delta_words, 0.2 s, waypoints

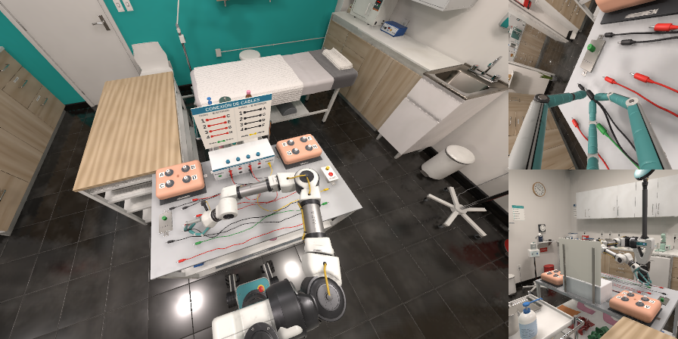R -333 904 220, -75 64 -14, 63 77 11, 14, tips 0 -22 199, 8 5 201, -8 3 200. Base. Camera 969, 0 84 55, 100 0 0

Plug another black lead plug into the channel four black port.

R right 7 up 5 away 9 cw 2 close 14t500500500i492498497m508499497
